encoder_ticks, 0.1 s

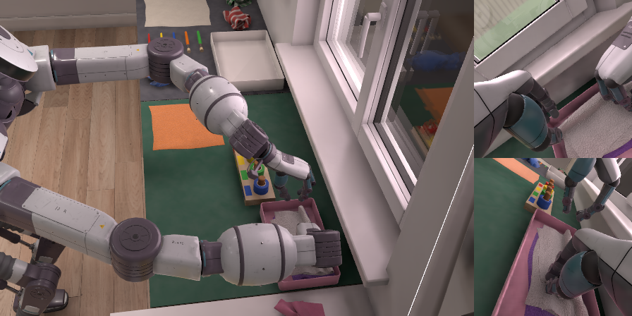R joints 119 29 -83 36 124 -80 -82, 964 -270 30, 1 6 -100, 11 99 6, 0, tips 21 48 155, 29 67 156, 6 64 155. L joints 126 13 -90 76 48 -71 70, 954 -108 113, 14 0 -99, -99 0 -14, 19, tips 22 -38 153, 30 -78 155, 6 -78 155. Torso joints 285. Base. Camera 675 -1175 1287, 7 72 -69, 100 -6 4
3400,2381,1102,2457,3456,1143,1110,0,21,48,155,29,67,156,6,64,155,3477,2201,1022,2911,2594,1245,2841,19,22,-38,153,30,-78,155,6,-78,155,285,0,0,2048

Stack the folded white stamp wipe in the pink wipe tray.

3401,2386,1104,2466,3455,1143,1115,0,23,66,149,29,55,152,6,58,153,3477,2201,1022,2911,2593,1245,2841,20,22,-37,154,30,-78,155,6,-78,155,285,0,0,2048
